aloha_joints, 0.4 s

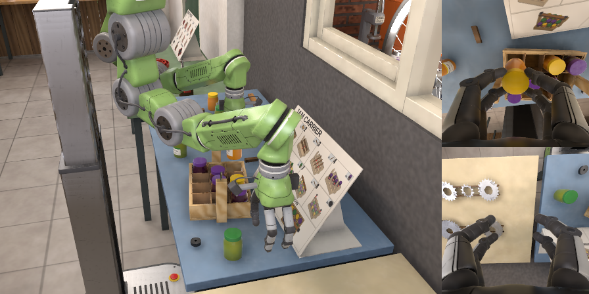R joints 60 -12 82 45 116 153 -34, 296 -569 240, 0 0 -100, 0 100 0, 66, tips 18 -41 147, 18 41 147, -18 41 147, -18 -41 147. L joints -35 -30 73 70 121 147 -123, 368 -8 171, 0 0 -100, -16 -99 0, 28, tips 19 22 145, 18 -22 145, -18 -20 145, -18 21 145. Torso joints 800. Base. Camera 31 -1246 841, 20 85 -48, 97 -23 -1
[-0.619, -0.528, 1.269, 1.218, 2.112, 2.559, -2.147, 0.22, 0.019, 0.022, 0.145, 0.018, -0.022, 0.145, -0.018, -0.020, 0.145, -0.018, 0.021, 0.145, 1.047, -0.205, 1.423, 0.786, 2.020, 2.672, -0.600, 0.52, 0.018, -0.041, 0.147, 0.018, 0.041, 0.147, -0.018, 0.041, 0.147, -0.018, -0.041, 0.147, 0.800, 0.000, 0.000, 0.000]

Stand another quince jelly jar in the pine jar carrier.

[-0.622, -0.482, 1.109, 1.268, 2.209, 2.423, -2.042, 0.10, 0.018, 0.001, 0.137, 0.018, 0.007, 0.132, -0.018, 0.006, 0.133, -0.018, -0.005, 0.133, 1.047, -0.205, 1.423, 0.787, 2.020, 2.672, -0.600, 0.52, 0.018, -0.041, 0.147, 0.018, 0.041, 0.147, -0.018, 0.041, 0.147, -0.018, -0.041, 0.147, 0.800, 0.000, 0.000, 0.000]
